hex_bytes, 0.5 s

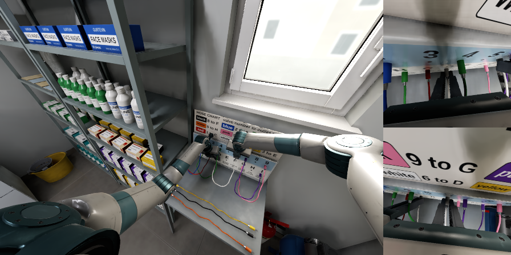R 293 667 543, 21 91 36, 87 0 -50, 12. L 188 758 599, 50 85 19, 81 -38 -45, 12. Base. Camera 1671, 0 62 79, 100 0 0

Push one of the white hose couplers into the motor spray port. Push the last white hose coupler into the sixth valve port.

7F88087F6800800800C9E7F880A7FA800800800C907FB801801
